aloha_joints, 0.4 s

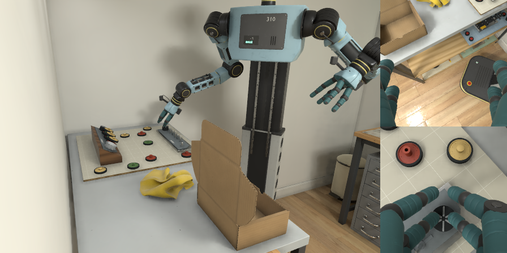R joints -44 -11 37 115 -4 -48 136, 137 -501 922, 14 -51 -85, -96 -27 0, 9, tips 19 -13 131, 19 13 131, -19 13 131, -19 -13 131. L joints -38 37 40 136 87 -87 32, 315 289 1174, 29 -58 -76, -92 -40 -4, 112, tips 19 66 131, 19 -66 131, -19 -66 131, -19 66 131. Torso joints 945. Base. Camera 1338 325 1374, -84 -45 -31, -48 88 2
[-0.661, 0.642, 0.700, 2.371, 1.526, -1.521, 0.562, 1.00, 0.019, 0.066, 0.131, 0.019, -0.066, 0.131, -0.019, -0.066, 0.131, -0.019, 0.066, 0.131, -0.774, -0.197, 0.650, 2.003, -0.071, -0.843, 2.369, 0.08, 0.019, -0.013, 0.131, 0.019, 0.013, 0.131, -0.019, 0.013, 0.131, -0.019, -0.013, 0.131, 0.945, 0.000, 0.000, 0.000]

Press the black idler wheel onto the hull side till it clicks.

[-0.656, 0.648, 0.691, 2.380, 1.519, -1.517, 0.577, 1.00, 0.019, 0.066, 0.131, 0.019, -0.066, 0.131, -0.019, -0.066, 0.131, -0.019, 0.066, 0.131, -0.749, -0.168, 0.645, 1.930, -0.077, -0.811, 2.386, 0.08, 0.019, -0.013, 0.131, 0.019, 0.013, 0.131, -0.019, 0.014, 0.131, -0.019, -0.014, 0.132, 0.944, 0.000, 0.000, 0.000]
